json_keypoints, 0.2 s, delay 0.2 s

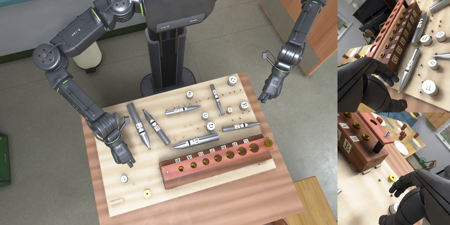R 543 -334 125, -1 0 -100, 97 25 -1, 43, tips 13 11 105, 20 67 106, 5 67 105, -9 33 55, -18 33 50. L 451 270 153, 0 0 -100, -79 61 0, 33, tips 13 -17 105, 20 -62 106, 5 -63 105, -8 -34 55, -18 -33 50. Base. Camera 753 -219 1133, -32 8 -94, 27 96 -1
{"right": {"points": [543.8, -334.3, 244.8, 512.1, -341.8, 125.1, 573.0, -326.2, 124.6], "thumb": [12.5, 11.4, 104.5], "index": [19.8, 66.6, 105.9], "middle": [5.4, 67.2, 105.4], "ring": [-8.5, 33.4, 55.2], "little": [-18.0, 32.8, 50.3]}, "left": {"points": [450.6, 270.0, 273.3, 429.7, 286.1, 153.2, 471.6, 253.5, 153.3], "thumb": [12.9, -16.8, 104.6], "index": [19.6, -62.3, 105.7], "middle": [5.5, -62.6, 105.4], "ring": [-8.1, -34.0, 55.5], "little": [-17.8, -33.2, 50.4]}, "base": [0.0, 0.0, 0.000]}

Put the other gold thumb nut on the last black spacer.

{"right": {"points": [646.8, -310.2, 218.7, 614.6, -313.4, 98.9, 677.5, -307.9, 98.5], "thumb": [12.6, 11.2, 104.5], "index": [19.8, 66.7, 105.9], "middle": [5.3, 67.3, 105.4], "ring": [-8.6, 33.4, 55.1], "little": [-17.3, 32.9, 49.6]}, "left": {"points": [450.6, 269.8, 273.3, 429.5, 286.1, 153.2, 471.6, 253.3, 153.3], "thumb": [13.0, -16.3, 104.7], "middle": [5.5, -62.9, 105.5], "ring": [-8.2, -34.0, 55.6], "little": [-17.6, -33.2, 50.5]}, "base": [-0.1, 0.0, 0.000]}
